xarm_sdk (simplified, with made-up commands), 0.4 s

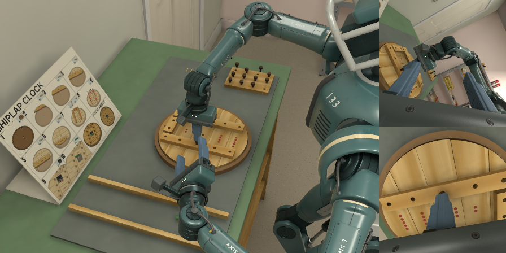R 477 -63 80, 0 0 -100, 100 -10 0, 0. L 434 182 269, 26 -97 0, -62 -16 77, 73. Base. Camera 244 915 1054, 19 -71 -68, -97 -24 -1
right.set_servo_cartesian([477.3, -63.0, 80.3, -179.8, 0.0, 84.5])
right.set_gripper_position(0)
left.set_servo_cartesian([434.3, 181.6, 268.8, 89.9, -40.0, 15.0])
left.set_gripper_position(564)
base.move(0.0, 0.0, 0.0)

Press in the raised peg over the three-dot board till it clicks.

right.set_servo_cartesian([477.1, -62.9, 55.9, -179.8, 0.0, 84.6])
right.set_gripper_position(4)
left.set_servo_cartesian([434.4, 181.6, 268.7, 89.9, -40.0, 15.0])
base.move(0.0, -0.1, 0.0)
